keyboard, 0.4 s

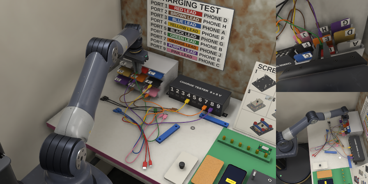R -16 872 1269, 8 99 11, -83 0 56, 11. Base. Camera 980, -1 62 78, 100 2 0

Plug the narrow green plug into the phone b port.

> a1 r1 z10
